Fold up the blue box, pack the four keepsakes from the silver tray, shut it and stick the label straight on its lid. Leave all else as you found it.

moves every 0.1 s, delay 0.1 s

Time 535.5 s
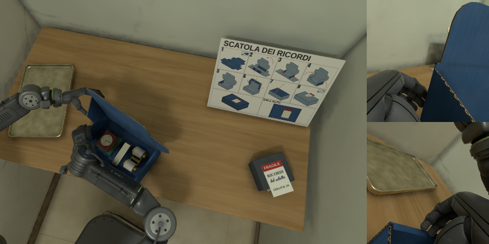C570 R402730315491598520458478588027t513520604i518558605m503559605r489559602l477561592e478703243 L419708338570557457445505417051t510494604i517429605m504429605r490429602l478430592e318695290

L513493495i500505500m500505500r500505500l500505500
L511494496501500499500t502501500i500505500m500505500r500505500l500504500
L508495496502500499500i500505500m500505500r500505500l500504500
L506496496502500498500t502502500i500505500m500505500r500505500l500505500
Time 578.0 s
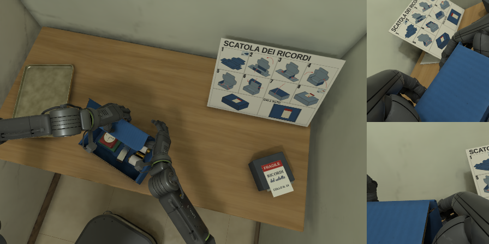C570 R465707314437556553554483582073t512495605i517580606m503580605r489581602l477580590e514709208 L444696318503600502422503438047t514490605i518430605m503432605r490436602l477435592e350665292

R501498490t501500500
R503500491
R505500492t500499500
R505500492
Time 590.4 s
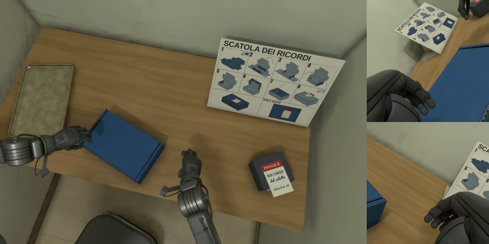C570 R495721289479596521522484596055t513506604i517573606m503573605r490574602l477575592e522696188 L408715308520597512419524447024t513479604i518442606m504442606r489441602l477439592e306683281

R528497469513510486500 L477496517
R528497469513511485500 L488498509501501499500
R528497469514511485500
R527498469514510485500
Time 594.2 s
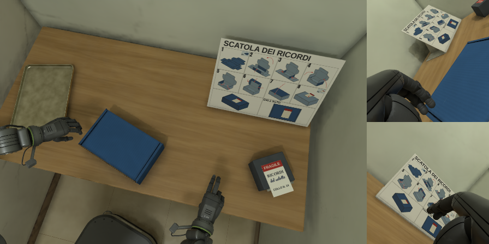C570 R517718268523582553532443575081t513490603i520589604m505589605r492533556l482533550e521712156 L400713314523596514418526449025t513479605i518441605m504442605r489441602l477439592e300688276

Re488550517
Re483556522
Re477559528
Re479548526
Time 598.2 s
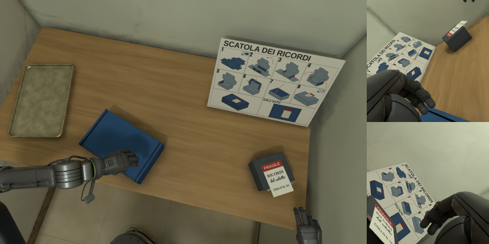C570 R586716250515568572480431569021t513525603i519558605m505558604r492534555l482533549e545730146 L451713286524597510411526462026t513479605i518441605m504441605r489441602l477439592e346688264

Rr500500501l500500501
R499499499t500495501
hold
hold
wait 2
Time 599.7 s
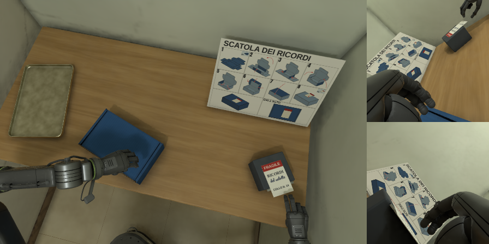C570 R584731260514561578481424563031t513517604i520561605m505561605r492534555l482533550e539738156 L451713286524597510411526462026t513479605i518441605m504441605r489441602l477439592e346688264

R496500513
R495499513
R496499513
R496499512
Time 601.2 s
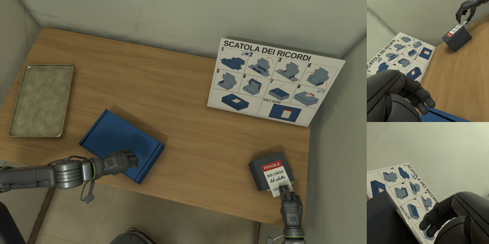C570 R581732268513560579481423562021t513523604i520556605m505556605r492534555l482533550e537738163 L451713286524597510411526462026t513479605i518441605m504441605r489441602l477439592e346688264

Ri500495500m500495500
Rt500504500i500495500m500495500
Rt500504500i500495500m500495500
Rt500504500i500495500m500494500
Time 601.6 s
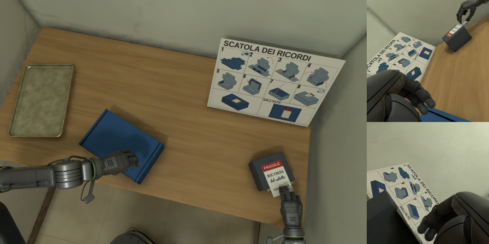C570 R581732268513560579481423562011t513527604i520551605m505550606r492534555l482533550e537738163 L451713286524597510411526462026t513479605i518441605m504441605r489441602l477439592e346688264

Rt500505500i500495500m500494500
Rt500505500i500499500m500495500
R500497500t500506499m500499499
R500491501499500500500t500509497i499494498m500495497
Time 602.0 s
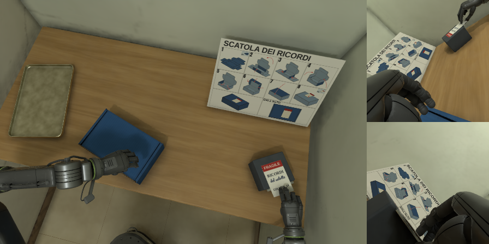C570 R581731268513560579481423561004t513529605i520547606m505545606r492534555l482533550e537738163 L451713286524597510411526462026t513479605i518441605m504441605r489441602l477439592e346688264

R499483501498500499500t500509497i499493498r500500499l500500499
R499475500497500499500t501508497i499492498m500494497r500500498l500500498
R500470496496501498500t501508497m499494497r500500497
R501465493496500499500t501509497l500500498
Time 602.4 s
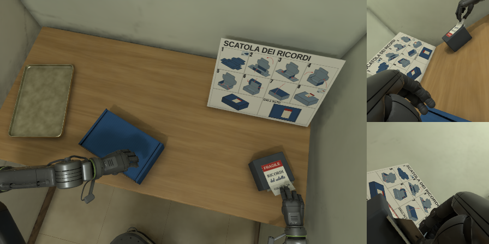C570 R581727269514562578481425563000t513533604i520544605m506543605r492534555l482533549e539736163 L451713287524597510411526462026t513479605i518441605m504441605r489441602l477439592e346688264

R501463491495500499500t501511496i498495498m499494498r500500498l500500498
R502461491496500499500t501512495i498494497m500494497r500501498
R502460490496500499500t501513495i498493497m500493497l501501498
R503458489t501514494m499493496r500501498
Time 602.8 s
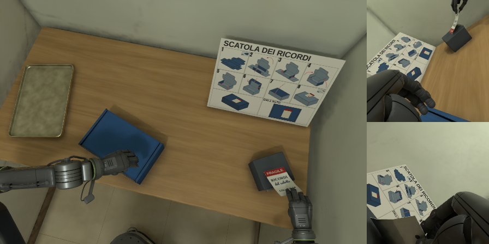C570 R582715266515565574480429567000t513534604i520543605m505542605r492534552l482533547e543729162 L451713286524597510411526462026t513479605i518441605m504441605r489441602l477439592e346688264

R502459488498500499500t501515494i498492497m498492496
R502470491t501517493l500500499
hold
R500495498t502519492i497491496m500491495r500501498l500501499
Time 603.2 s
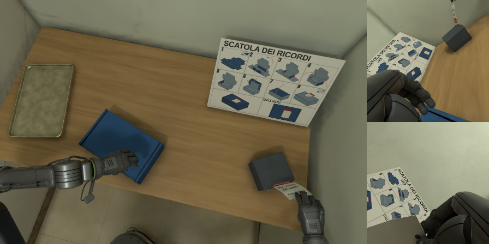C570 R583702263516567572479431569000t513534604i520543605m504541605r492535550l482534545e546721161 L451713286524597510411526462026t513479605i518441605m504441605r489441602l477439592e346688264

hold
Rt503520491i497489495m500490494l500501499
R497499500t503521490i498488494l500500499 L502499500
R483499506501504499500t503522489i499487494m499489493r499500499e501503494 L512499507500503502500
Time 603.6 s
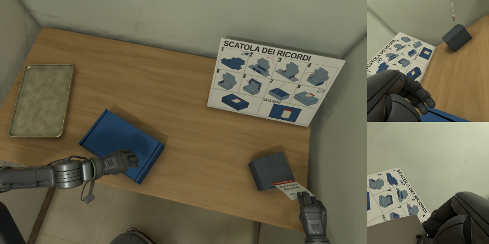C570 R583701263516567572479431569000t512535604i518543605m504541605r492536548l482535544e546721161 L451713286524597510411526462026t513479605i518441605m504441605r489441602l477439592e346688264

R467499514501508499500 L524500515499505504500
R455500520501510498500 L533500522499507506500
R450500522501511498500t502525487i500486493m497488493l500500499 L536500524499508506500
R449499522502511498500t502526486i500485493m497487492 L536500524499508506500
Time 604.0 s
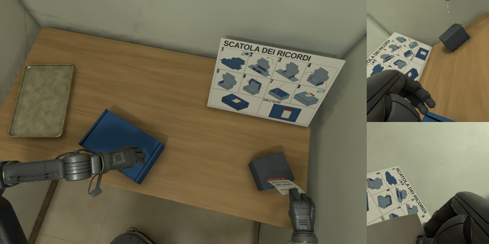C570 R575701267522567571484431570000t513535604i516543605m507541605r491536548l482535544e546722159 L457713291520598508408522466026t513479605i518441605m504441605r489441602l477439592e353685268

R448498521502511498500t502527485i499485492 L536499523499508506500
R449498521502511498500t502528484m498486491 L537500523499508506500
R450498521502511498500i497484492 L537500524499508506500e553491512
R451498522502512498500t502529483i496485492m498485490 L537500524499508506500
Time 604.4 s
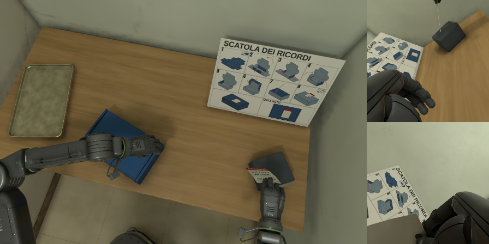C570 R558701274533565568491430571000t513535604i519542605m505541605r491536547l482535543e542727165 L469714299513599504404513475026t513479605i518441605m504441605r489441602l477439592e369681274

R451498522502512498500t503530482 L536499524499508506500
R451498521502512498500 L537499524499507506500
R450499521501512498500 L535500522499507506500
R450498521501512498500t501524487i496488494m498487492r500501499e471500538 L525500515500505504500
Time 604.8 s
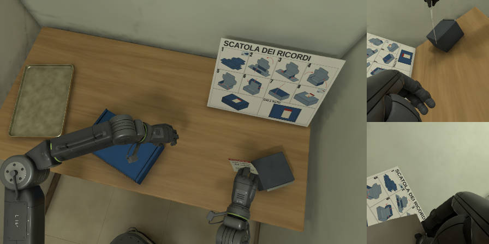C570 R541700282544563564500429570000t514535604i520542605m505541605r491536547l482535543e533733178 L482714308505600500401505485026t513479605i518441605m504441605r489441602l477439592e388679277

R450498522501512498500t500523489i496489495e472494537
R450498521501512498500t501526486i495488494m498486491e470492536
R450498521502512497500t502529483i495486493m498484489
R450499521501512498500t502528484i497484492m498485490e463490535
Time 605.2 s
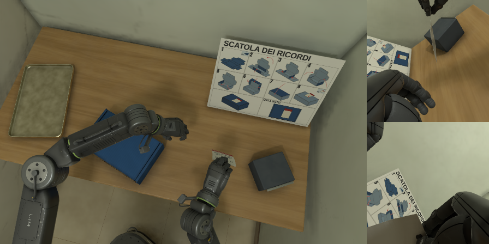C570 R524700289554561558508428569000t513535604i518543605m506541605r491536547l482535543e522733190 L488714312501600500401501489026t513479605i518441605m504441605r489441602l477439592e399680277

R453498521501511498500t502529483i494487493m498484489e468482532
R467498514501508498500t502526486i496488494m499486491e480483521
Rt503529483i496486492m498484489
Rt504530482i496483491
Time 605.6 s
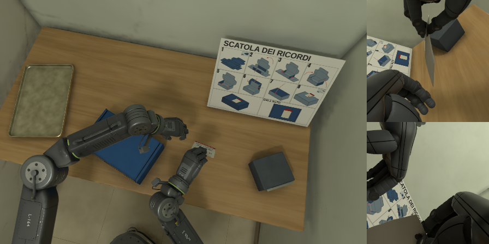C570 R509700296563559551515427566000t512535603i519543605m505541605r491537547l482535543e511728201 L488714312502600500401502489026t513479605i518441605m504441605r489441602l477439592e399680277

Rt503527485m499486491
Rt501520490i498487494m499489493
Ri497489495
Rt500521490i496491496
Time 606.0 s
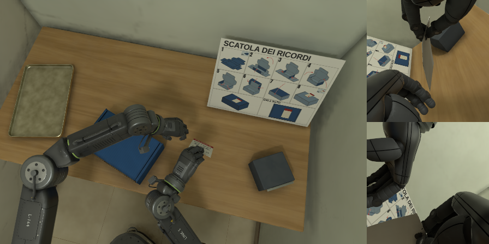C570 R508700297564558551516426566000t513535604i521542605m505542605r491537547l482535543e510727202 L488714312502600500401502489026t513479605i518441605m504441605r489441602l477439592e399680277

Rt501522489i495494497m500487492
R501499498t502522490i497491496 L501499498
hold
Ri497489495
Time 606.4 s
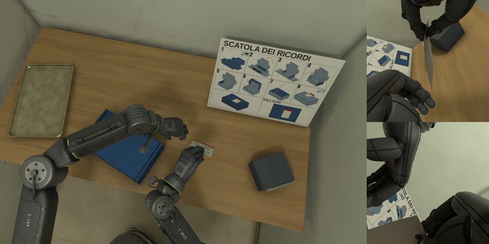C570 R508700297563558551515426566000t512535603i520542605m504542605r491537547l482535543e510727202 L488714312502600500401502489026t513479605i518441605m504441605r489441602l477439592e399680277

L500499498
Ri495491496
hold
B499502499
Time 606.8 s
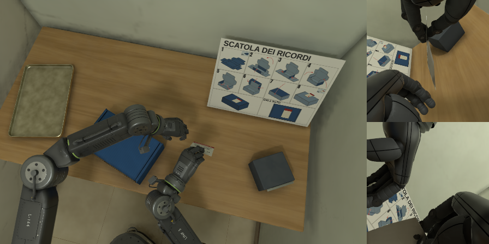C570 R508700297563558551516426566000t512534604i522541605m504542605r491537547l482535543e510727202 L488714312502600500401502489026t513479605i518441605m504441605r489441602l477439592e399680277

Rt503522489i497488494 B496508498
B492518496
B488528494
R496499500500500500500 B484537491
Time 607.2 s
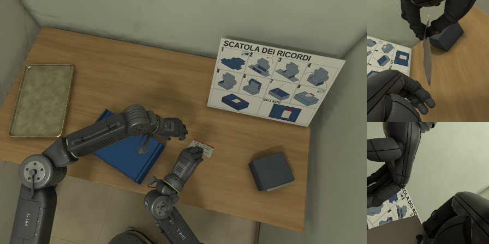C570 R506700297563559550516426566000t511535604i518543605m504542605r491537547l482535543e507727202 L486714312501600500401501489026t513479605i518441605m504441605r489441602l477439592e396680278

B481545489
B478552488
B476558487
B474562486
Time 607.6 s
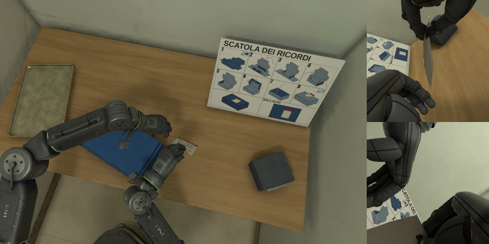C570 R491700299565559548518426565000t512535604i518543605m504542605r491537547l482535543e489728204 L471714315501600500400501492026t513479605i518441605m504441605r489441602l477439592e380680284

R499499499t503521490 B473565485
B472565484
B472565484
B473563485
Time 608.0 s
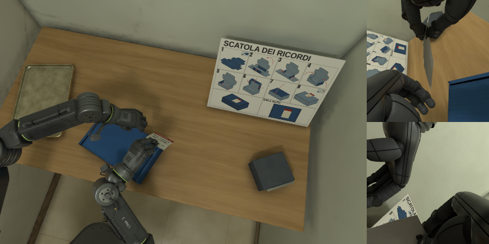C570 R468700304567559545521426564000t512535604i518543605m504542605r491537547l482535543e464728209 L450714321502600500400502497026t513479605i518441605m504441605r489441602l477439592e358680293

B475560486
B477554488
B480548489
B483540491
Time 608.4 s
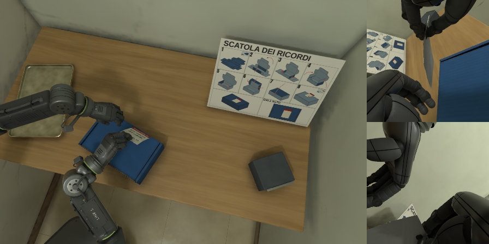C570 R448700308569559543523426563000t512535604i518543605m504542605r491537547l482535543e439728214 L430714326502600500400502501026t513479605i518441605m504441605r489441602l477439592e338680302

B486532492
B490523495
B494513497
hold
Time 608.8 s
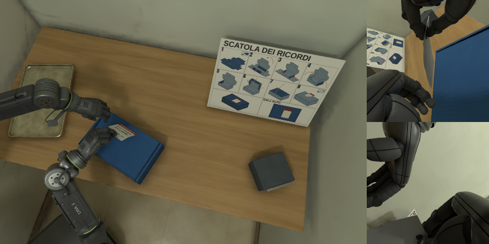C570 R436700311570559541525426563000t512535604i518543605m504542605r491537547l482535543e426728217 L419714330502600500400502503026t513479605i518441605m504441605r489441602l477439592e326680308

hold
hold
hold
hold
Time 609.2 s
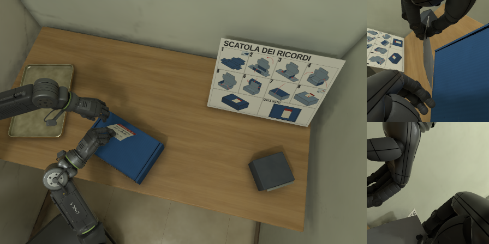C570 R436700311570559541525426563000t512535604i518543605m504542605r491537547l482535543e425728217 L419714329501600500400501503026t513479605i518441605m504441605r489441602l477439592e325680308

R500507499e504501496
R502516499500499500500e505505493
R502523498e504509492
R499524498
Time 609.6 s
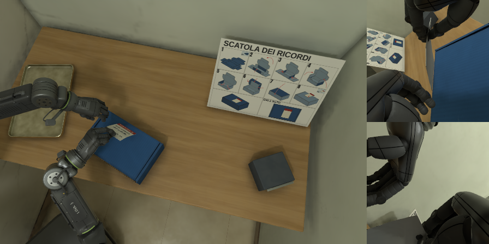C570 R436702312570559541525426563000t512535604i518543605m504542605r491537547l482535543e426728216 L418714330502600500400502503026t513479605i518441605m504441605r489441602l477439592e325680308

R496522494
R494521490
R492519486 L500499498
R492519485
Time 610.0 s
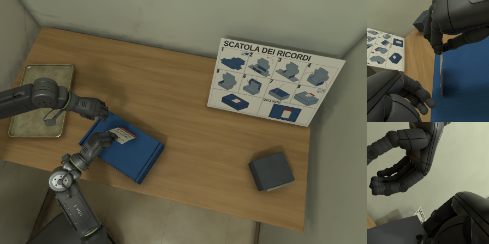C570 R435710310570559542524426563000t512535604i518543605m504542605r491537547l482535543e426733213 L418714330502600500400502503026t513479605i518441605m504441605r489441602l477439592e325680308

R492519485
R492519486
R492520487
R493520488
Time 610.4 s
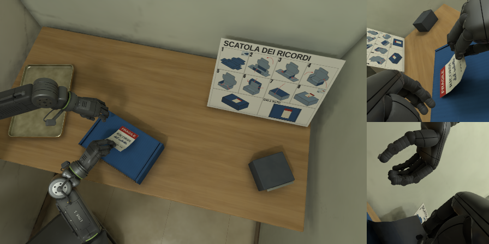C570 R432717306569559542524426563000t512535604i518543605m504542605r491537547l482535543e426739209 L419714330502600500400502503026t513479605i518441605m504441605r489441602l477439592e325680308

R494518490
R496515492e501507492
R497509495
R499504497
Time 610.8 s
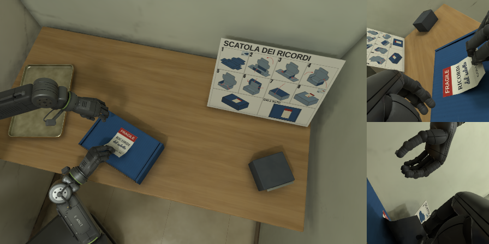C570 R430724302569559542524426563000t512535604i518543605m504542605r491537547l482535543e425743206 L419714330502600500400502503026t513479605i518441605m504441605r489441602l477439592e325680308

hold
hold
L514505490500503500500
Rt503520491i498487494 L528512482500506500500
